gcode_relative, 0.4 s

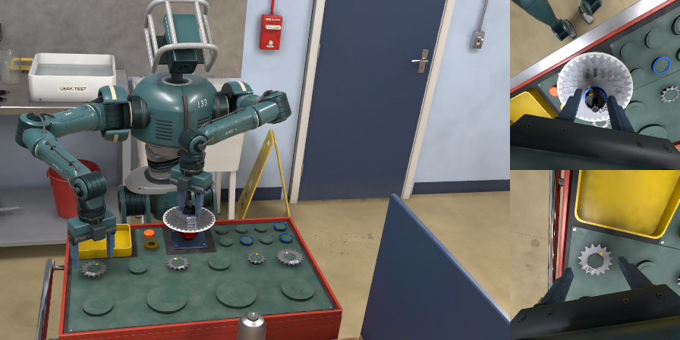R 533 -345 1009, 0 0 -100, -29 96 0, 82. L 439 -64 1065, 0 0 -100, 75 66 0, 47. Base. Camera 1816 -495 1898, -82 37 -43, 37 92 9

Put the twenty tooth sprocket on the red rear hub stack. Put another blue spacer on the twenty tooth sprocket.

T2 G91 G1 X-0.2 Y0.0 Z7.3 A0.0 B0.0 C0.0 S55.8
